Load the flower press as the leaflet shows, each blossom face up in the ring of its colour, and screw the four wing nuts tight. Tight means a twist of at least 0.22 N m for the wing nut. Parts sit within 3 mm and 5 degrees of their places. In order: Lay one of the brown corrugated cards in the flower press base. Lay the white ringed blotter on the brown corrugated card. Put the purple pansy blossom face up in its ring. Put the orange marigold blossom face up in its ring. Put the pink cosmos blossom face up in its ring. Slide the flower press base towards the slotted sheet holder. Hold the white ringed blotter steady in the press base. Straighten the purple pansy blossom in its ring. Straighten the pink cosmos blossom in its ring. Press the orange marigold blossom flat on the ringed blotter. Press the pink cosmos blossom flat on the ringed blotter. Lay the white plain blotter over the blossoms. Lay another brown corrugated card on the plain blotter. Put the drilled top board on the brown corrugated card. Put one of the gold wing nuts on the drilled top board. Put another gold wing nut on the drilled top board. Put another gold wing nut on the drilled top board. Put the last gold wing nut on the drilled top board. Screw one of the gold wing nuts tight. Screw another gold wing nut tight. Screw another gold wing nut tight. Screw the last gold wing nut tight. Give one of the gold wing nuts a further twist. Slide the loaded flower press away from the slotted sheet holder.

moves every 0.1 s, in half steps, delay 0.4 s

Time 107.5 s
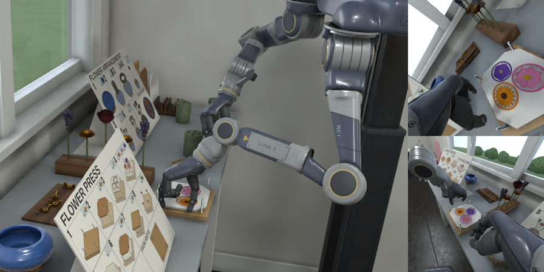C521 R525648619521588459411500454002t515538624i524556625m506555625r490540566l478539560e555597730 L498672559498598479599499486036t515488624i515419625m506456574r490459566l479461560e593631526

hold
hold
L503500508500502502500
L504500516
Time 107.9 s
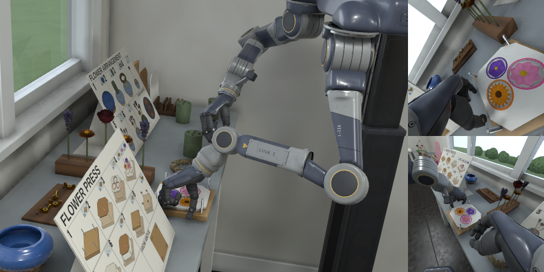C521 R525648619522588459411500454002t515538624i524556625m506555625r490540566l478539560e554597730 L498677559497598479599500486036t515488624i515419625m506456574r490459566l479461560e594631527

L504500518500504500500
L502500516500504500500
L501500522500506500500
L499498530500508500500t502500500
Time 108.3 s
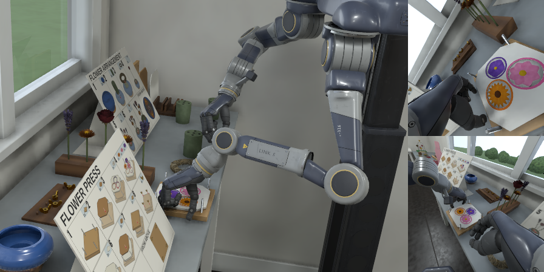C521 R525648619522588459411500454002t515538624i524556625m506555625r490540566l478539560e554597730 L498677560497598479599500485036t515488624i515419625m506456574r490459566l479461560e594631527

L500498536500510500500i501499500
L498500538500510500500i502499501
L498500538502510500500t503500501
L500500538502510500500
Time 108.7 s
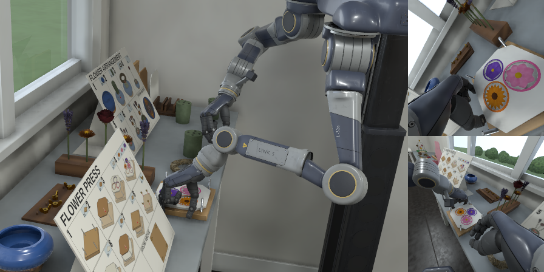C521 R525648619522588459411500454002t515538624i524556625m506555625r490540566l478539560e554597730 L498677563496598479598500482036t513488624i514419625m506456574r490459566l479461560e593632528

L500500532500510500500i501500500
L501500528500508500500t503498500
L502500520t502492499i501507499m500501498r500500498l500500499
L502500514502504500500t502485498i501514498m500500497r500500497l500500497
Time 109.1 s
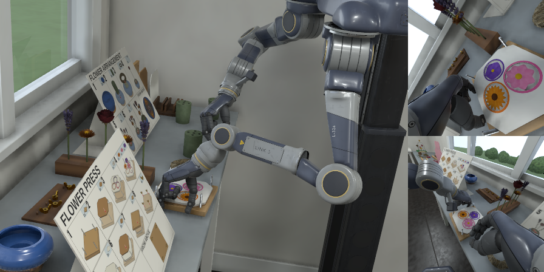C521 R525648619521588459411500454002t515538624i524556625m506555625r490540566l478539560e554597730 L497677570495598479597500476037t514489624i515418626m506456574r490459566l479461560e590633530

Lt501484498i501516498m500500497
L502500504t501493499i501507499m500500497r500500497l501500497
L502500504500500500500t501502501i500498501m500500497r500500497
Lt501507501i500494501m500500497l501499498
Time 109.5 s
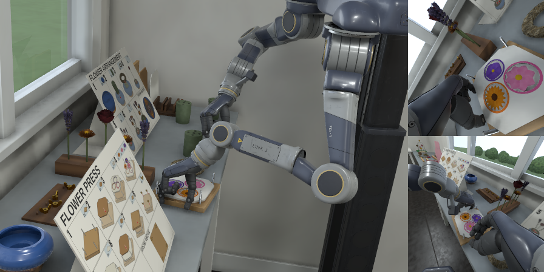C521 R525648619522588459411500454002t515538624i524556625m506555625r490540566l478539560e554597730 L497677575494598480596500471035t514487625i515419626m506456574r490459566l479461560e588634532

Lt501508501i500493501m500500497r500500497l500500498
L504498502t501497500i500503500r500499498l500499498
L502494498
L499488494502502500500r500499500l500499500
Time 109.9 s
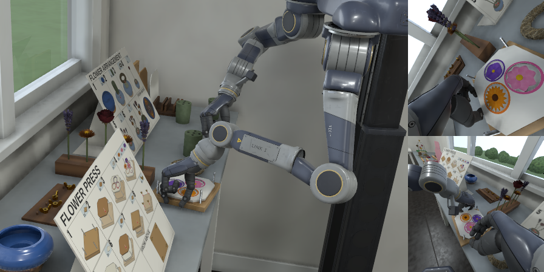C521 R525648619521588459411500454002t515538624i524556625m506555625r490540566l478539560e555597730 L497677576494598480595500470017t515475623i516431624m506456570r490460562l479461556e588634532

L499476492504504498500t500496500i500503500m500500501l500500501
L499464492507508495500t500497500i500502500r500500501
L502462500513514492500i500502500
L507468507517518490500t500497500i500503500m500500507r500501506l500502505
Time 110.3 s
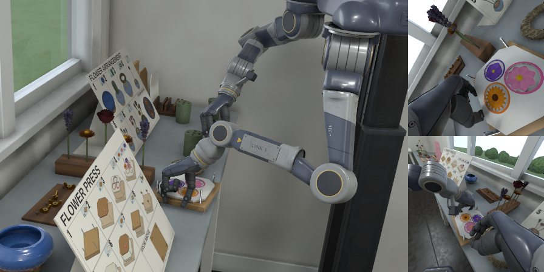C521 R525648619522588459411500454002t515538624i524556625m506555625r490540566l478539560e554597730 L497677576494598480595500470019t515477624i515430625m506456567r490459559l479459554e588634532

L512478513521520488500i500503500
L516486518523524487500t500497500i500503500
L518492520523524487500t500497500i500503500
L516494516521520488500i500503500
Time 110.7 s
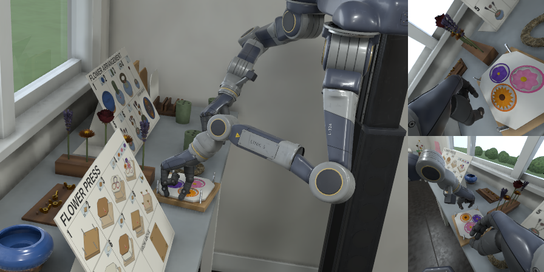C521 R525648619521588459411500454002t515538624i524556625m506555625r490540566l478539560e555597730 L496671575496599486593499464014t515473624i516433625m506456568r490459560l478459555e586632528

L509496509t500497500i500504500
L504498502i500504500
Lt500497500i500504500
Lt499497500i500504500
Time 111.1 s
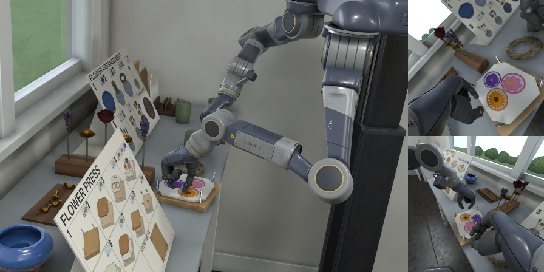C521 R525648619521588459411500454002t515538624i524556625m506555625r490540566l478539560e555597730 L500667580504600502585497448009t515470624i516436625m506456574r490460566l478461559e583628522

Li500504500
Lt500497500
Lt500501500i500501500
Lt501497499i501504499m500500498r500500499l501499499
